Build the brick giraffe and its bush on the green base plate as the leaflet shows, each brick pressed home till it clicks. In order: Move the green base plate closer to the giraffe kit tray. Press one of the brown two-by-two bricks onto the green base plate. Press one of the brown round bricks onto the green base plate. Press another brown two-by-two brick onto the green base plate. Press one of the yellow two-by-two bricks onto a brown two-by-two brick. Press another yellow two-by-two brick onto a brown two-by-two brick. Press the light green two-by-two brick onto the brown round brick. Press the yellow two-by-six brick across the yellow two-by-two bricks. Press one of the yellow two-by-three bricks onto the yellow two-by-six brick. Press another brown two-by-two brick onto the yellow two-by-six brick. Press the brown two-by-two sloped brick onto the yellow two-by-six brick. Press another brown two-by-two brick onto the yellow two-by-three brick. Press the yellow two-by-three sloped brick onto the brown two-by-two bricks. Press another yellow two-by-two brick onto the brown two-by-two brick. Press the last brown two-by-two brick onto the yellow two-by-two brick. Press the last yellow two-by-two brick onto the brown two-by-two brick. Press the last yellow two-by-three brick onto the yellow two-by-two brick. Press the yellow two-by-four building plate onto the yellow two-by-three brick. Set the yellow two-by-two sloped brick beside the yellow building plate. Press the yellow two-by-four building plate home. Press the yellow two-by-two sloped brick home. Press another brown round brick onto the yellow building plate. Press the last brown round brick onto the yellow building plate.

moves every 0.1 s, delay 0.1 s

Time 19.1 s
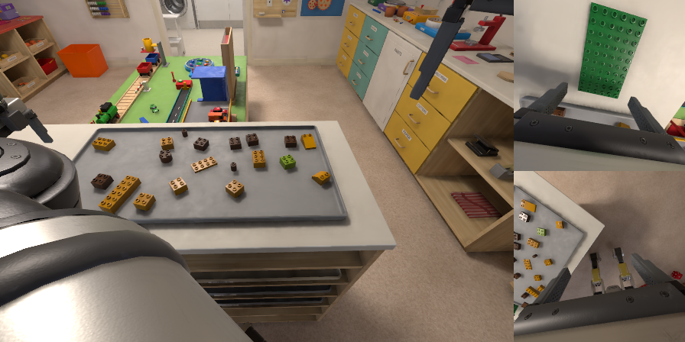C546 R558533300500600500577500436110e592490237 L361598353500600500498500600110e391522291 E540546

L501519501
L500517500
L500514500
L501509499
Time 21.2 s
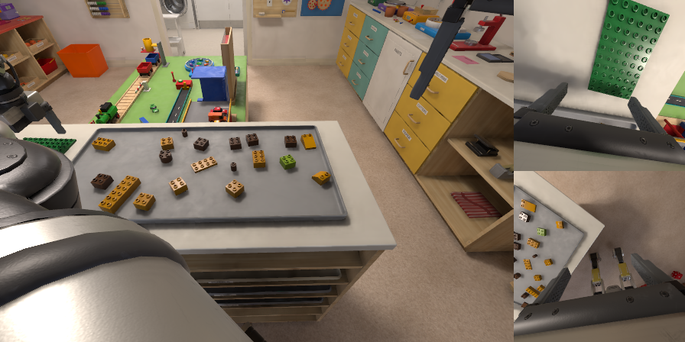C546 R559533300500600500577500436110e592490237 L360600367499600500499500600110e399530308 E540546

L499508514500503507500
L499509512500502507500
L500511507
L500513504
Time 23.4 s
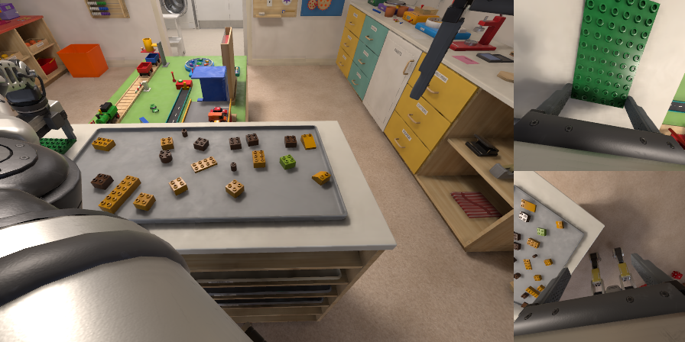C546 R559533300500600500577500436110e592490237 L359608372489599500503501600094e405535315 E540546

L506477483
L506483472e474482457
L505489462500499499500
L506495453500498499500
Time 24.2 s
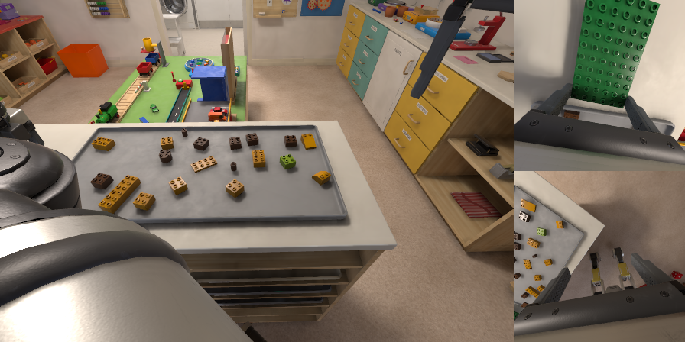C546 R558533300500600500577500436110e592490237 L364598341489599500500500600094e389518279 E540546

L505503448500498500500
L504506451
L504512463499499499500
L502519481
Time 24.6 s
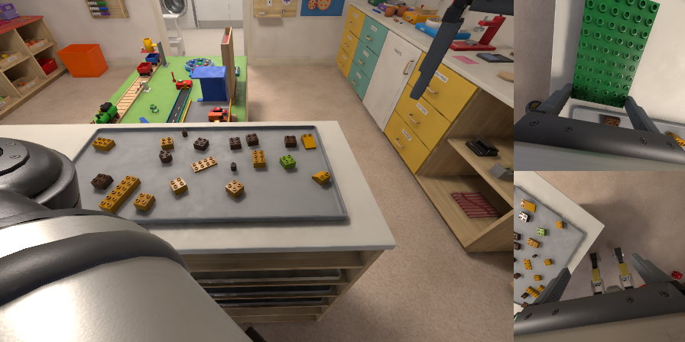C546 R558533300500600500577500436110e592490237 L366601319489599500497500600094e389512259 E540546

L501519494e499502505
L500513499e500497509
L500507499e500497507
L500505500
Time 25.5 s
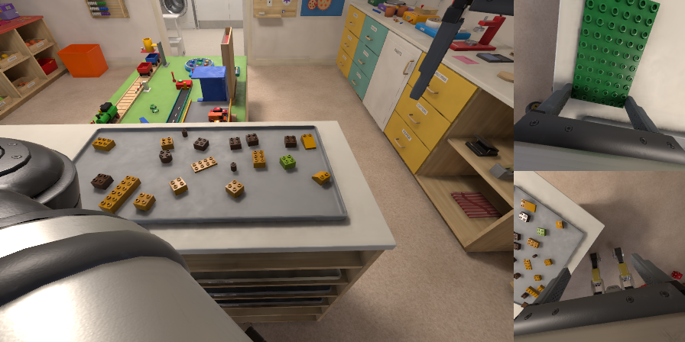C546 R558533300500600500577500436110e592490237 L367609316489599500497500600094e389512260 E540546

L500501500500500500516
hold
hold
hold
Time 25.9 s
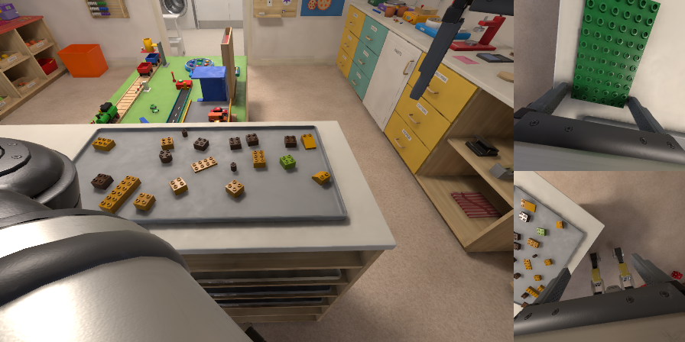C546 R559533300500600500577500436110e592490237 L367609316489599500497500600110e389512260 E540546

L500494501
L500482501
L507475504500501499489
L519475510500503498500
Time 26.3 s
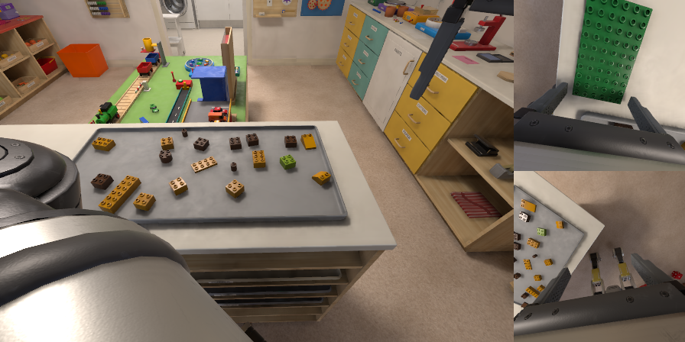C546 R559533300500600500577500436110e592490237 L367604316489599500497500600105e390511259 E540546

L532482518500506498485
L540492524500508497500e500498513
L545498526500509496484e498504518
L546500526500510496500e498504522
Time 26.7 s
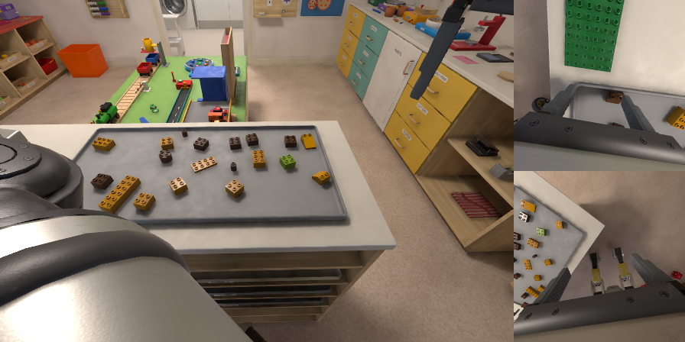C546 R559533300500600500577500436110e592490237 L382597325493600501507500600070e391507261 E540546

L544500525499510496486e499504525
L542500525499509496500e499507526
L536502521500507497495
L525506514500505498500
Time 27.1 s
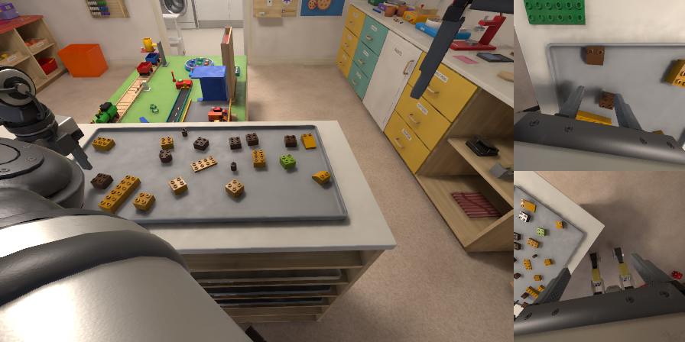C546 R559533300500600500577500436110e592490237 L401597336499600500521500598049e390509271 E540546

L514507507
L505504503500501499500
hold
hold
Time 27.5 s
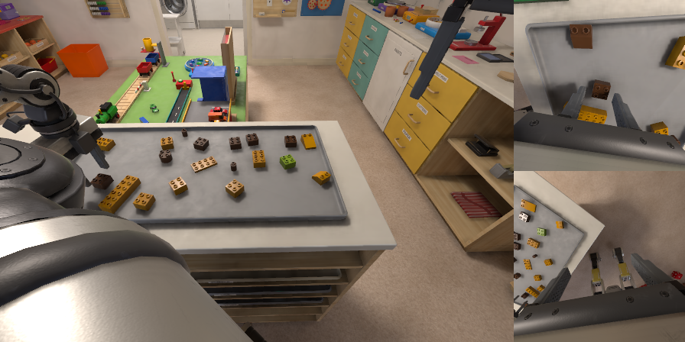C546 R558533300500600500577500436110e592490237 L406599339500600500525500597049e390511277 E540546

L500508501
L501515501
L501516501
L500513501
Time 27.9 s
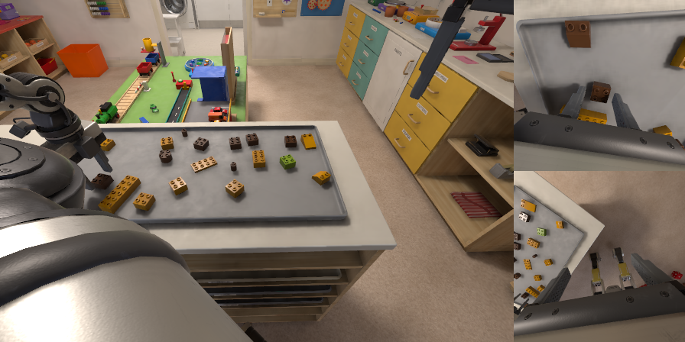C546 R559533300500600500577500436110e592490237 L407604339500600500525500597049e391511279 E540546

L500507501
hold
hold
L501500500500501500460
L501500500500501500460
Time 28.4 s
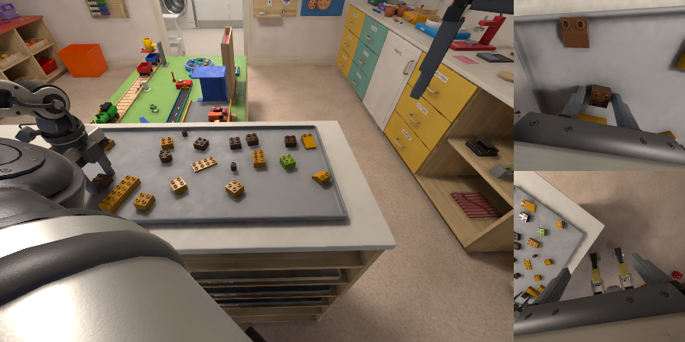C546 R559533300500600500577500436110e592490237 L406606340500600500524500597049e391512281 E540546

L500500500500500500460
L500500500500500500490
L500500500500500500490
L500500500500500500490
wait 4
L500487500
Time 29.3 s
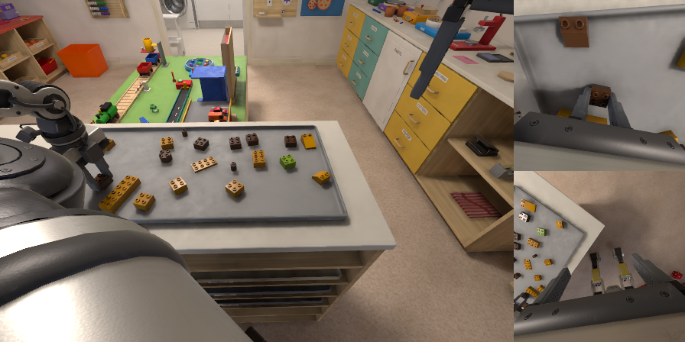C546 R559533300500600500577500436110e592490237 L407606340500600500525500597030e391512281 E540546

L497476499
L485476493500497500500e498494479
L471483487500495500500e498496475
L460491482500494500500e499496474
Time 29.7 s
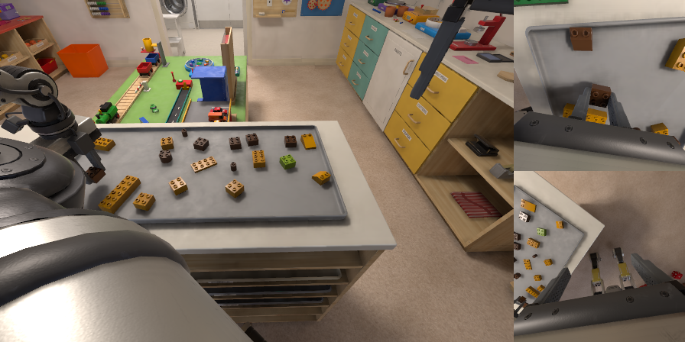C546 R558533300500600500577500436110e592490237 L404599338500600500524500597030e390510276 E540546

L455497480500493500500e499498476
L453500478500493500500e499501479
L452501478499493500500e499503482
L452500479499492501500e499505485
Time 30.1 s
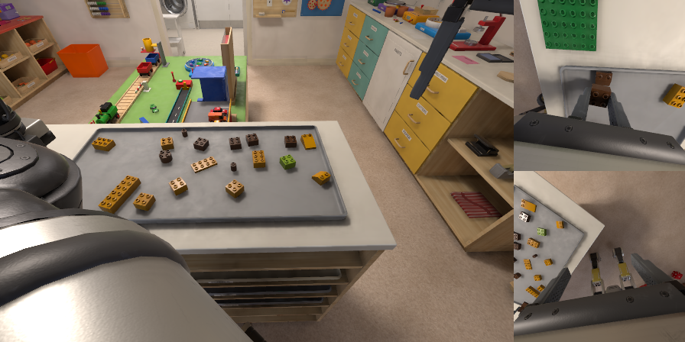C546 R558533300500600500577500436110e592490237 L385596330501600501514499599030e390510265 E540546

L453500479500492501500
L454501479500493501500
L457503480500493500500
L468509486500495500500
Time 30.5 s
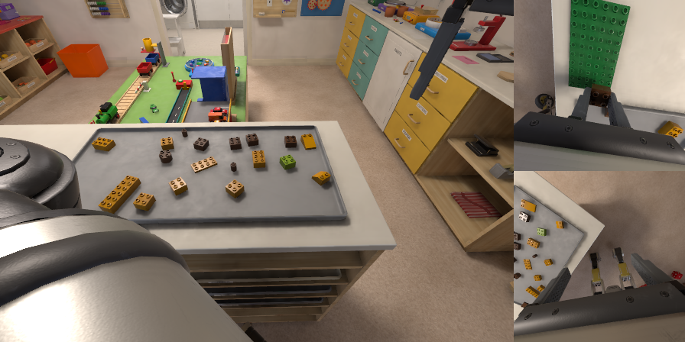C546 R559533300500600500577500436110e592490237 L364597320500600500502500600030e389512259 E540546

L481515492500497501500
L492513497
L498506499
L500502500500500500500
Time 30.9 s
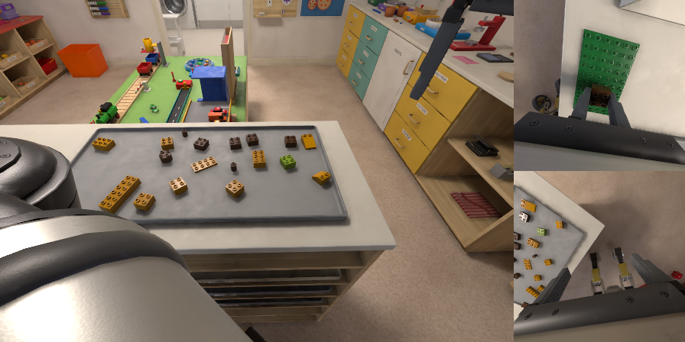C546 R559533300500600500577500436110e592490237 L355601315500600500497500600030e389517259 E540546

hold
hold
L500500500
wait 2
L501502500
L501504500500501500500
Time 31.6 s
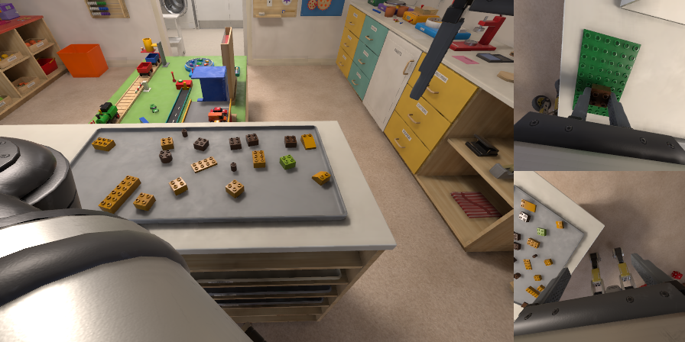C546 R559533300500600500577500436110e592490237 L355602315500600500497500600030e388517259 E540546

L501505501
L501504501
L500504500
L500504500
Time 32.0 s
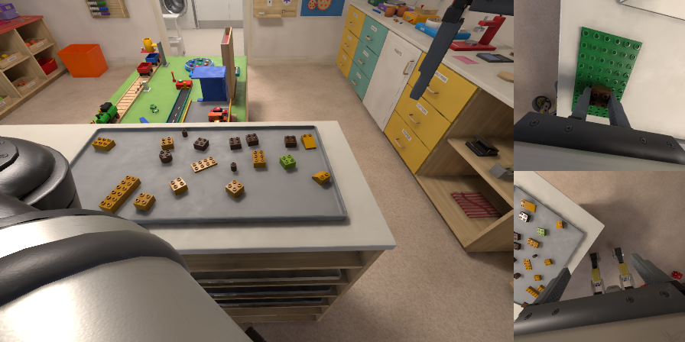C546 R558533300500600500577500436110e592490237 L355604316500600500498500600030e388518260 E540546

L500504500
L500505500
L500509500
L500512500
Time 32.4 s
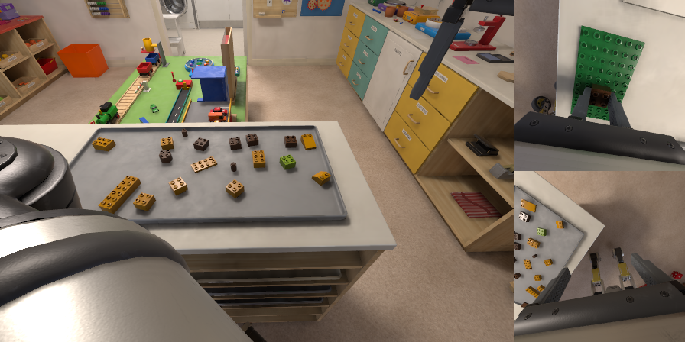C546 R558533300500600500577500436110e592490237 L355606316500600500498500600030e388518260 E540546

L500512500
L500510500
L500505500
L500501500
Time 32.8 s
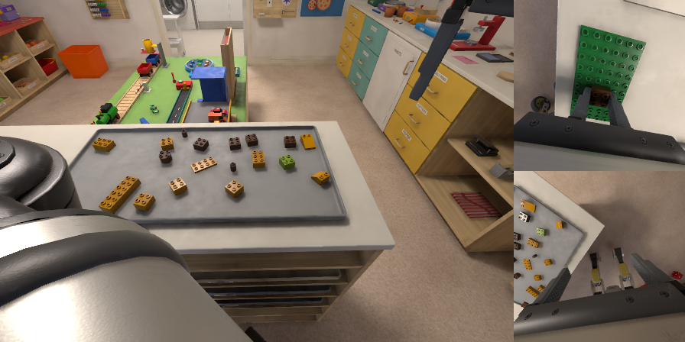C545 R558533300499600500577501436110e591490238 L354606316500600500497500600030e387519261 E540546

L500500500
hold
hold
hold
L500500500500500500514
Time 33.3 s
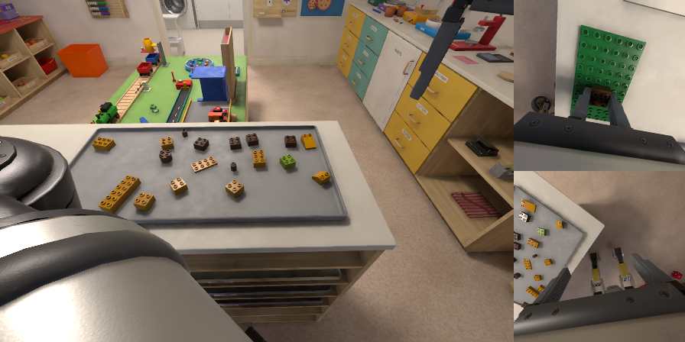C546 R558533300500600500577500436110e592490237 L355606316500600500498500600030e388519260 E540546

hold
hold
hold
hold
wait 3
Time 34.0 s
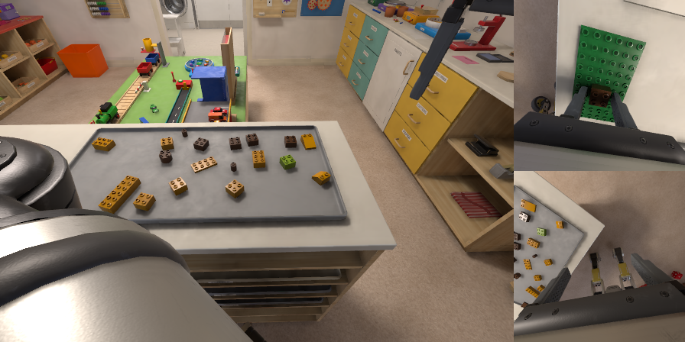C546 R558533300500600500577500436110e592490237 L355606316500600500498500600044e388519260 E540546

L500493500
L500481500
L508476505e503488495
L523480512500499500500e503487499
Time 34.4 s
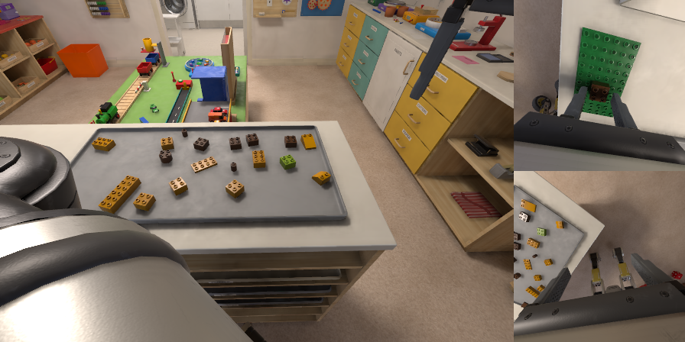C546 R559533300500600500577500436110e592490237 L355601316500600500497500600044e388517259 E540546

L536488520500498500500e503487505
L543495524500497500500
L546499525500497500500
L546500525500498500500
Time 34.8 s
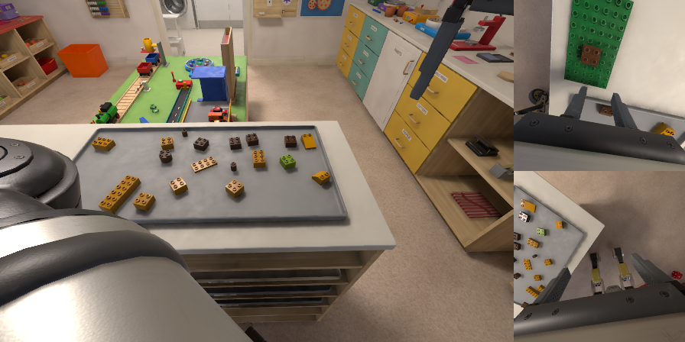C546 R559533300500600500577500436110e592490237 L371596325500600500494500600044e390511261 E540546

L546501526500498499500
L546501526500497499500e501500523
L546500525500497500503e501503523
L546500525500498500500
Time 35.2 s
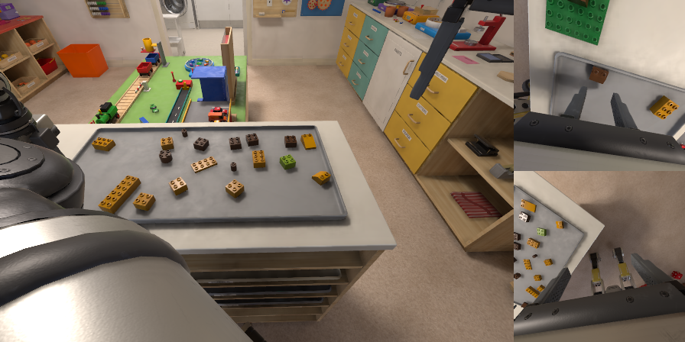C546 R558533300500600500577500436110e592490237 L392597336500600500490500600046e390508271 E540546

L546500525500498499500
L547501525500497499500
L546500525
L546500526500498500500
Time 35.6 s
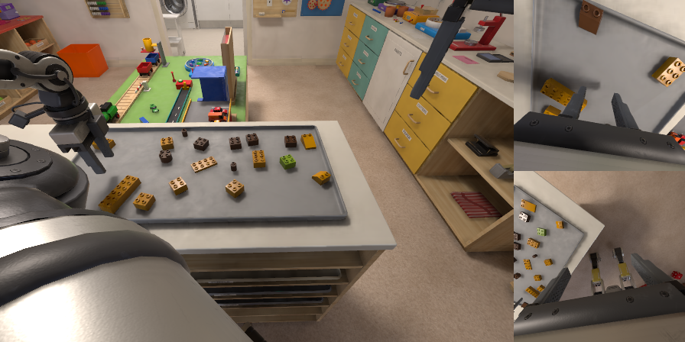C546 R559533300500600500577500436110e592490237 L412597348500600500487500599047e392510284 E540546

L545500525501497500500
L543501524501497500500
L536503520500498500500
L526507514
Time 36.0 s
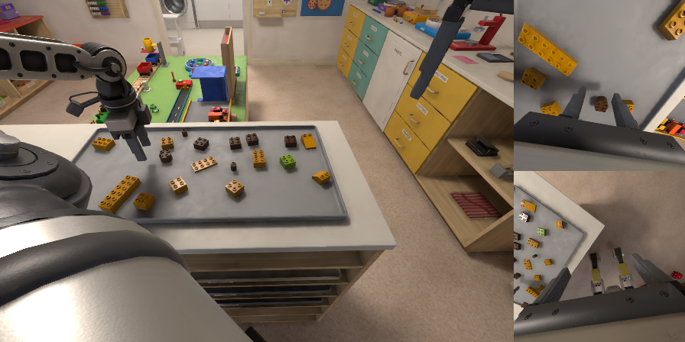C546 R558533300500600500577500436110e592490237 L431597358500600500483500599047e396517299 E540546

L514508508
L505504503
hold
L500500500
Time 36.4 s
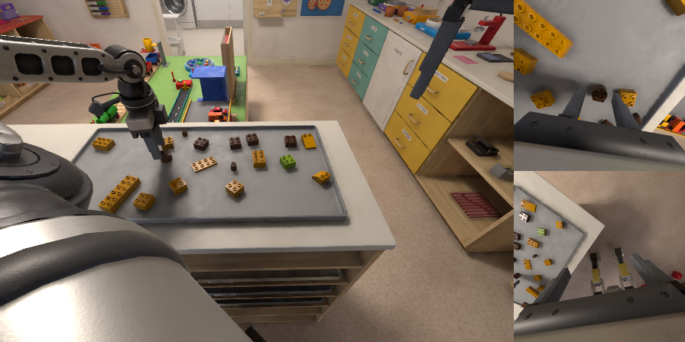C546 R558533300500600500577500436110e592490237 L437599361500600500483500599047e398521305 E540546

hold
L502502501
L506506502
L507510503500501500500
L503512502
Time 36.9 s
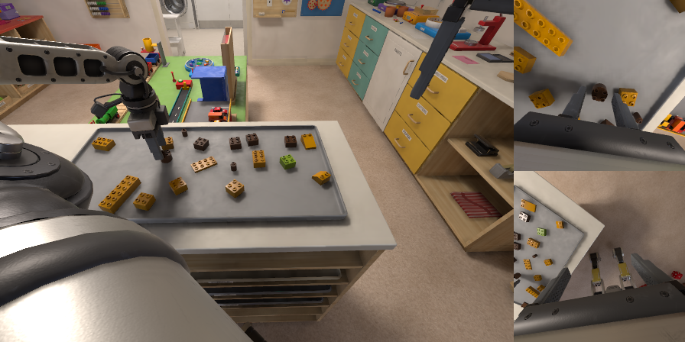C546 R559533300500600500577500436110e592490237 L438600362500600500483500599047e399522306 E540546

L500512500
L500510500
L500507500
hold
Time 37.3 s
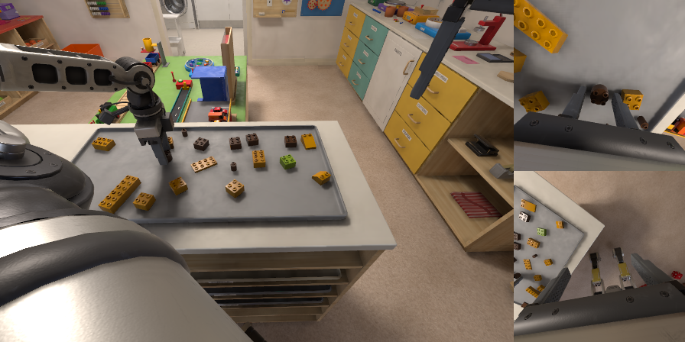C546 R559533300500600500577500436110e592490237 L439605363500600500484500599047e400524308 E540546

hold
L500500500500500500460
L500500500500500500460
L500500500500500500461
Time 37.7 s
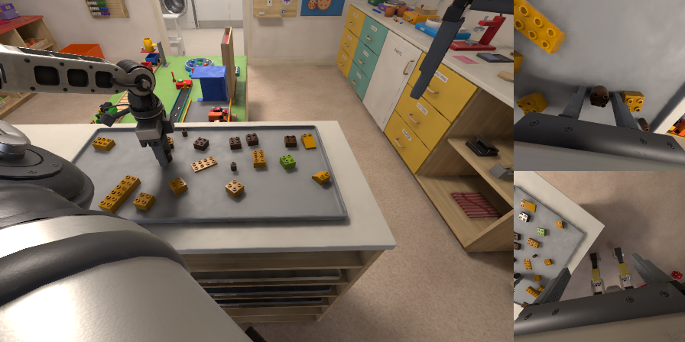C546 R559533300500600500577500436110e592490237 L439606362500600500484500599039e400524308 E540546

hold
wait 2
L500488500
L498477499e495496492
L488475491e490490482
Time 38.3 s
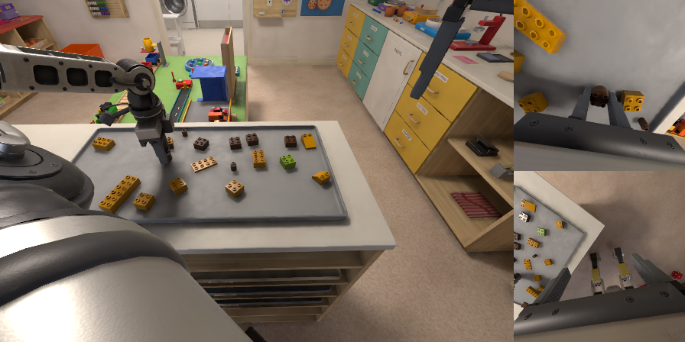C546 R559533300500600500577500436110e592490237 L439604362500600500484500599030e400523308 E540546

L476481482500501500500
L466489475500502500500
L462496471500502500500
L460499469499502500500
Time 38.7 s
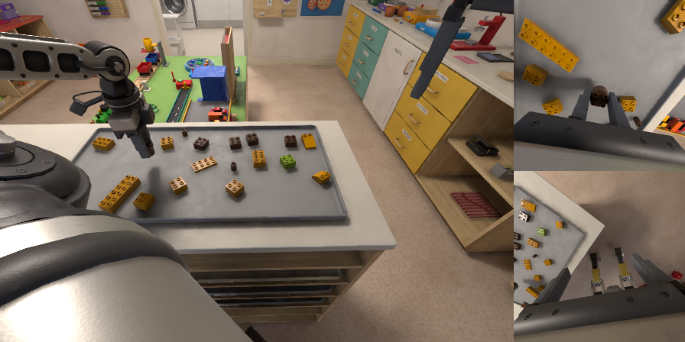C546 R559533300500600500577500436110e592490237 L429596356500600501485499599030e395516297 E540546

L460499470499503500500e492485463
L460499470e493489462
L460500470500502500500
L459500470500502500500
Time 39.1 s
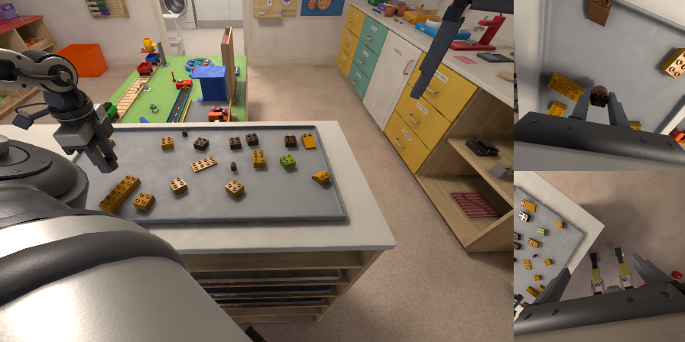C546 R558533300500600500577500436110e592490237 L412595342500600500489500599030e392509280 E540546

L460499470500502500500
L460499470500502500500
L459499471500503500500e500501469
L459499471e500504470
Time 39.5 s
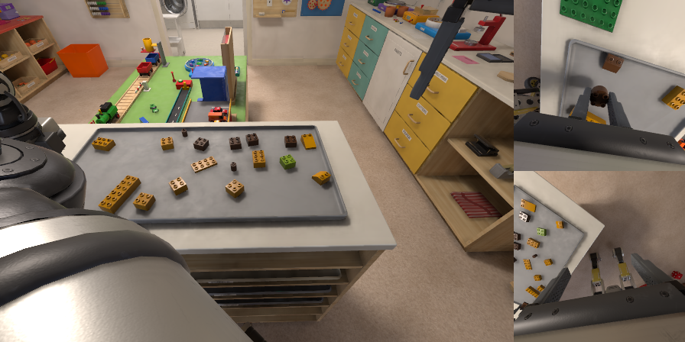C546 R558533300500600500577500436110e592490237 L394595328501600501492499600030e391505265 E540546

L460499470499502501500
L461500470499503500500e507486488
L463501472e512472504
L470504478500502501500e508481506
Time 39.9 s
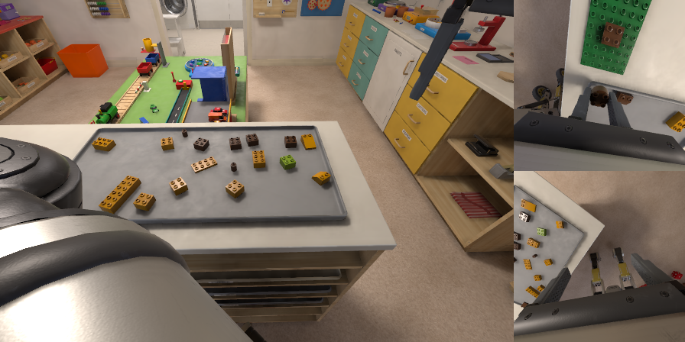C546 R558533300500600500577500436110e592490237 L377595315501600500496500600030e393504255 E540546

L479507485e501498500
L489507493e499502501
L497504498e500498505
L500502500e501495506
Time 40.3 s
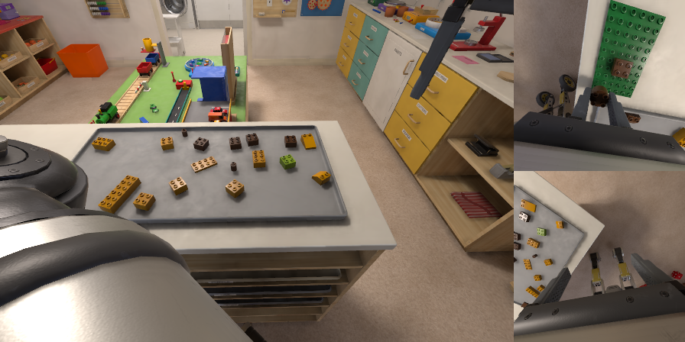C546 R559533300500600500577500436110e592490237 L367597308500600500497500600030e395500256 E540546

Le501496506
hold
hold
hold
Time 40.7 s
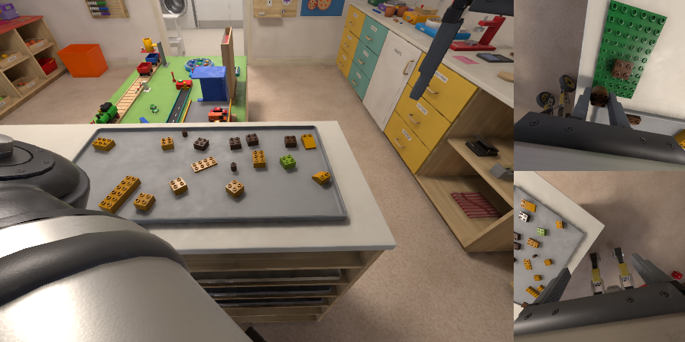C546 R558533300500600500577500436110e592490237 L367598308500600500498500600030e395499258 E540546

L500504500e500499504
L500508500e500499508
L500509500e500499509
L500508500e500500508
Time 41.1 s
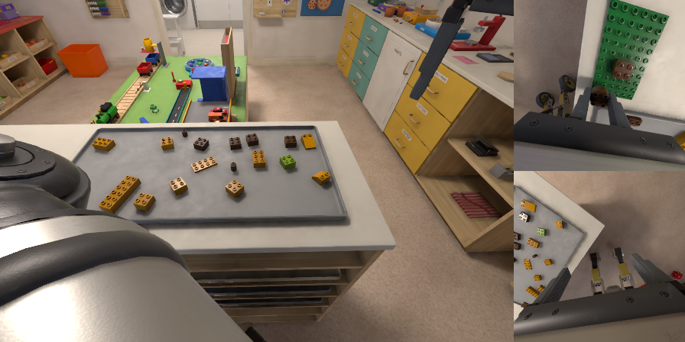C546 R559533300500600500577500436110e592490237 L367600308500600500497500600030e395498260 E540546

L500508500
L500508500
L500507500
L500506500
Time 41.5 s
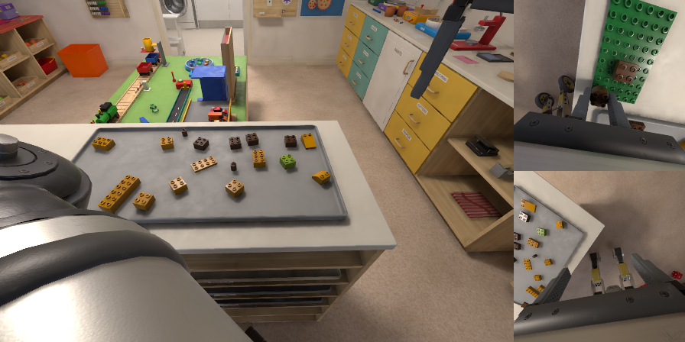C546 R559533300500600500577500436110e592490237 L367603308500600500498500600030e394499263 E540546

L500505500
L500505500
L500508500
L500513500
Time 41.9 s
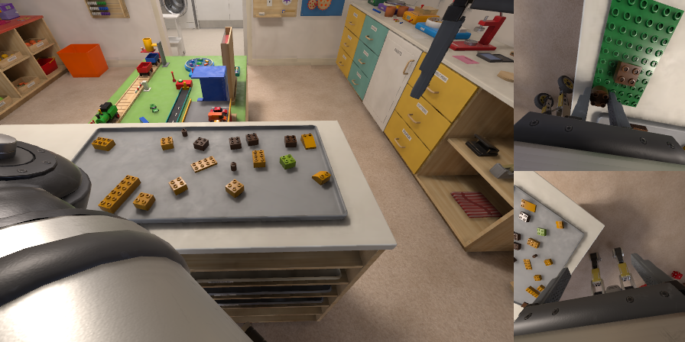C546 R558533300500600500577500436110e592490237 L367605308500600500497500600030e394500264 E540546

L500512500
L500510500
L500506500
L500501500
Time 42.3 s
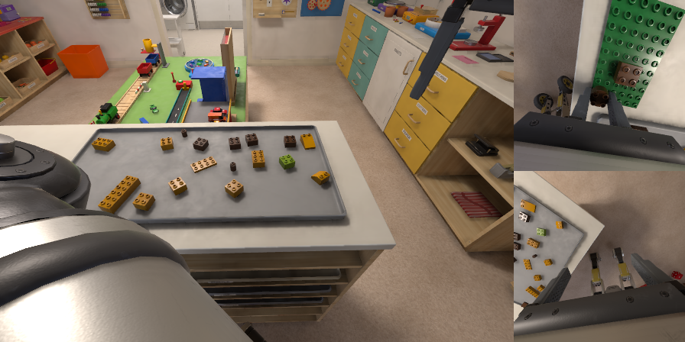C545 R558533300499600500577501436110e591490237 L366606308500600500497500600030e393501264 E540546

L500500500
hold
hold
hold
L500500500500500500515
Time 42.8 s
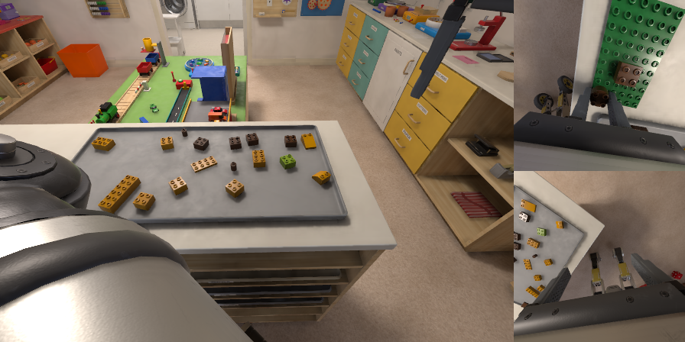C546 R559533300500600500577500436110e592490237 L367606308500600500498500600030e394500264 E540546

hold
hold
hold
L500493500
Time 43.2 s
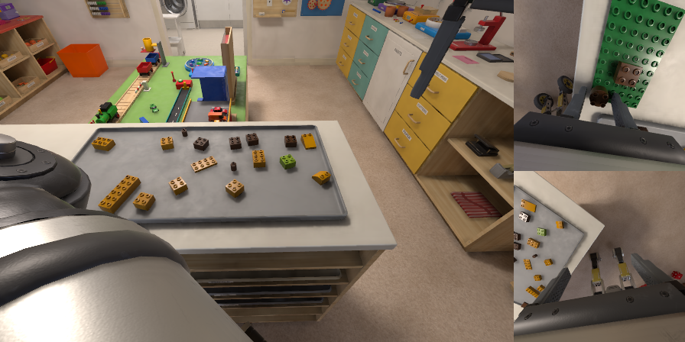C546 R558533300500600500577500436110e592490237 L367606308500600500498500600045e394500264 E540546

L500481500
L507476505500501500500
L521480515500503500500
L533488524500504500500
